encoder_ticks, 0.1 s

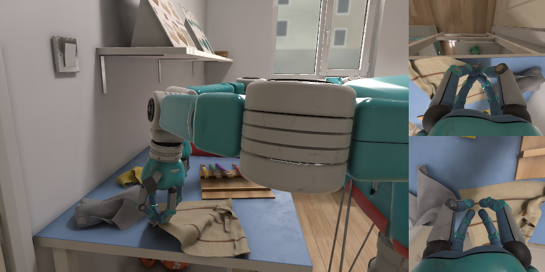R joints 95 23 -74 63 86 -85 -80, 578 -37 71, 11 2 -99, -75 66 -7, 15, tips 0 -15 123, 15 0 123, 0 13 123, -14 0 123. L joints 94 45 -79 85 -90 82 104, 558 156 79, 13 1 -99, 70 71 10, 4, tips 0 10 119, 7 0 118, 0 -8 119, -8 0 119. Torso joints 297. Base. Camera 405 646 371, 12 -96 -24, -99 -13 0
3131,2314,1207,2761,3031,1079,1137,15,0,-15,123,15,0,123,0,13,123,-14,0,123,3115,2564,1150,3018,1019,2979,3237,4,0,10,119,7,0,118,0,-8,119,-8,0,119,297,0,0,2048

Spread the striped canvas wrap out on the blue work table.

3129,2288,1205,2711,3031,1082,1095,23,0,-18,123,19,0,124,0,17,123,-19,0,123,3115,2564,1150,3018,1019,2979,3237,0,0,-4,110,-12,0,105,0,13,104,12,0,104,297,0,0,2048
